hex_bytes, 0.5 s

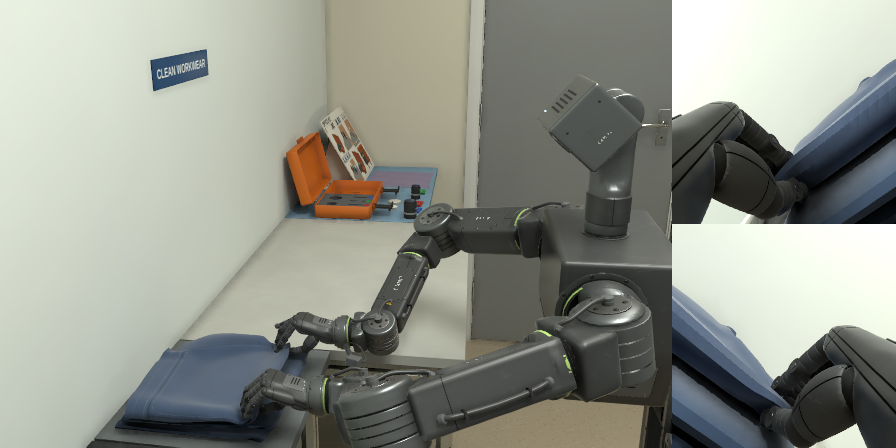R -122 654 1239, -74 66 14, -65 -75 12, 3, tips 13 26 104, 18 42 106, 3 42 107, -11 41 103, -24 72 93. L -157 654 1034, -73 67 14, 65 75 -13, 3, tips 14 -28 105, 18 -44 106, 3 -42 107, -11 -40 103, -23 -40 92. Base. Camera 706, -1 31 95, 100 2 0

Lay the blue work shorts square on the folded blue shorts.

8067F479C800800800FE38008008008008008008008008008008008008008008007FE80B79F800800800FFF800800800800800800800800800800800800800800800800800800
